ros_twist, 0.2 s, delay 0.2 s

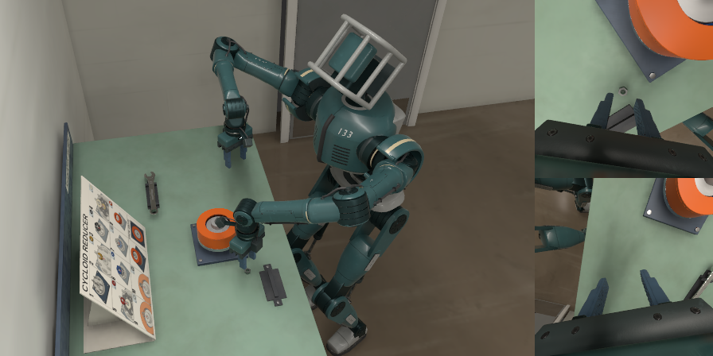R 358 -187 161, 0 0 -100, 98 18 0, 54. L 502 122 57, -1 1 -100, -93 -36 1, 36. Base. Camera 1072 1039 1408, -41 -60 -68, -84 55 3

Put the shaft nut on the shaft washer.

right_twist: {linear: {x: 0.000, y: 0.000, z: 0.000}, angular: {x: 0.00, y: 0.00, z: 0.00}}
right_gripper: {position: 0.054}
left_twist: {linear: {x: 0.000, y: 0.001, z: -0.041}, angular: {x: 0.00, y: 0.00, z: 0.00}}
left_gripper: {position: 0.036}
cmd_vel: {linear: {x: 0.000, y: 0.000}, angular: {z: 0.00}}
